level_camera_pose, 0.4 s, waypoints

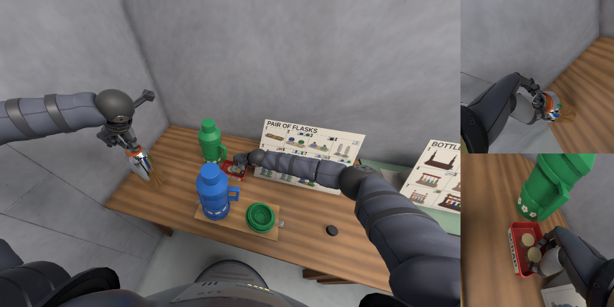R 45 663 464, 0 100 -1, -50 1 86, 19, tips 17 23 125, 15 70 125, 6 45 63, -10 43 56, -22 42 51. L -346 388 370, 0 100 0, 89 0 -46, 33, tips 15 -23 124, 24 -68 125, 6 -73 126, -10 -43 56, -22 -42 51. Base. Camera 1482, 0 76 66, 100 0 0
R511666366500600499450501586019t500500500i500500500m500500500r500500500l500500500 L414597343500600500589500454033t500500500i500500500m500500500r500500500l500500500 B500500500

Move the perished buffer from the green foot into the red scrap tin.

R511669366500600499450501586003t501515497i502486497l501499501 L414597342500600500589500453018t503468489i497516495m499522490 B500500501
